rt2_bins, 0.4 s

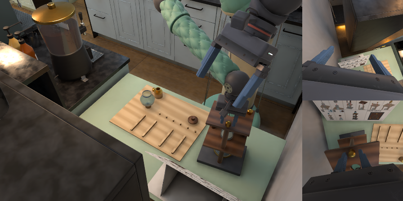R 844 250 329, 0 0 -100, 26 -97 0, 36. L 1131 299 772, 56 -20 -81, -40 -91 -6, 110. Camera 1534 449 1164, -53 -46 -72, -60 80 -7

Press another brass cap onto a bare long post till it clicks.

0 128 128 139 128 128 128 172 128 128 128 128 128 128 0
